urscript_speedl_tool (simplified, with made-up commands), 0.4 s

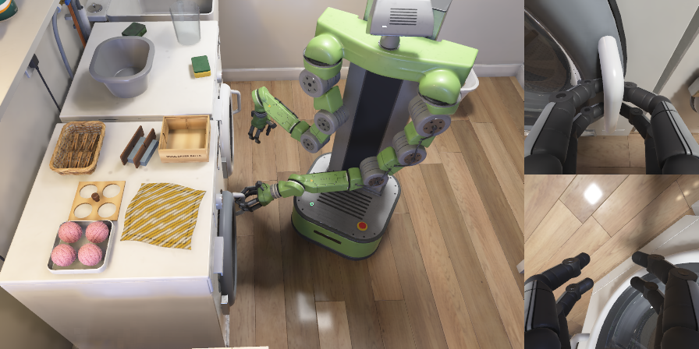R -6 1493 1385, -2 100 2, -62 0 -78, 50, tips 18 -33 146, 18 33 147, -18 33 147, -18 -33 146. L -89 1454 973, -91 42 -3, -3 0 100, 0, tips 18 6 147, 18 -9 146, -18 -13 147, -18 14 147. Base. Camera 1914, 0 79 61, 100 0 0

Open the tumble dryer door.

right: speedl(in_tool([0.000, 0.000, 0.000, 0.00, 0.00, 0.00]), a=5)
right: rq_move(153)
right: set_thumb([0.000, 0.000, 0.000])
right: set_index([0.000, 0.000, 0.000])
right: set_middle([0.000, 0.000, 0.000])
right: set_ring([0.000, 0.000, 0.000])
left: speedl(in_tool([-0.008, -0.003, -0.013, 0.03, 0.00, -0.01]), a=5)
left: rq_move(255)
left: set_thumb([0.000, -0.045, -0.026])
left: set_index([0.000, 0.057, -0.038])
left: set_middle([0.000, 0.067, -0.036])
left: set_ring([0.000, -0.069, -0.037])
set_base([0.000, 0.000, 0.000])
